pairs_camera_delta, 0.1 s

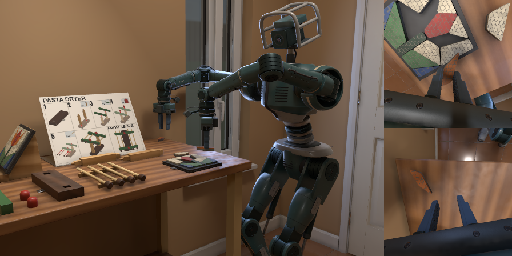R -140 -6 1897, 0 98 18, 82 10 -57, 36. L 61 70 1550, 0 98 18, 6 -18 98, 20. Base. Camera 405, 0 -99 -17

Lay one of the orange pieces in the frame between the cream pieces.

R: position x=-14 y=+9 z=+47 rotation rx=+0.0 ry=-4.9 rz=-0.9 | L: position x=-12 y=+0 z=-3 rotation rx=+0.0 ry=+9.9 rz=+1.7 grip=-8 | base forward=+0 left=+0 turn_left=+0.0
